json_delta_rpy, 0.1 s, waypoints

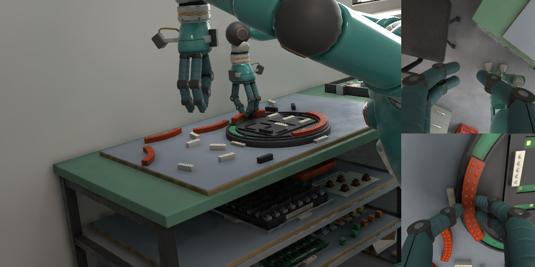R 550 -281 59, -4 5 -100, -85 53 6, 13, tips 0 -14 145, 12 16 147, -12 17 146. L 450 345 239, 1 5 -100, 0 -100 -5, 24, tips 0 21 145, 12 -20 146, -12 -20 146. Base. Camera 85 1278 463, 35 -89 -27, -93 -34 -9

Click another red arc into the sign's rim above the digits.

{"right": {"position": {"x": 0.2, "y": 0.4, "z": -7.1}, "rotation": {"roll": -0.2, "pitch": 0.1, "yaw": 0.8}, "grip": 0.00, "thumb": {"thumb_x": 0.0, "thumb_y": 15.6, "thumb_z": -7.2}, "index": {"index_x": 0.0, "index_y": -12.1, "index_z": -4.6}, "middle": {"middle_x": 0.0, "middle_y": -12.4, "middle_z": -4.4}}, "left": {"position": {"x": -0.3, "y": 0.1, "z": -0.1}, "thumb": {"thumb_x": 0.0, "thumb_y": -0.1, "thumb_z": 0.0}, "index": {"index_x": 0.0, "index_y": -0.2, "index_z": 0.0}, "middle": {"middle_x": 0.0, "middle_y": -0.2, "middle_z": 0.0}}, "base": {"forward": 0.7, "left": 0.1, "turn_left": 0.0}}
